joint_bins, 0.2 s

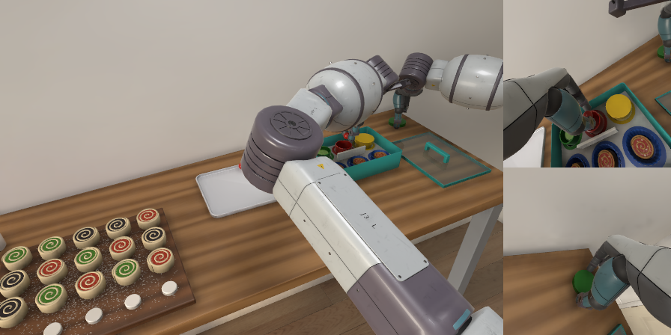R joints 133 50 -96 77 -122 82 -101, 930 -467 20, 0 0 -100, 64 -77 0, 35, tips 21 19 153, 21 96 155, 9 54 91. L joints 144 9 -102 80 74 -69 71, 863 -174 87, 0 0 -100, -100 9 0, 6, tips 22 -38 154, 24 -74 155, 8 -54 85. Torso joints 291. Camera 103 528 676, 73 -36 -58, -47 -88 -5

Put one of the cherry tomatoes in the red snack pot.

128 128 128 128 128 128 128 72 128 128 128 128 128 128 128 128 128 126 127 127 129 125 129 131 0 128 128 128 128 128 128 128 128 127 128
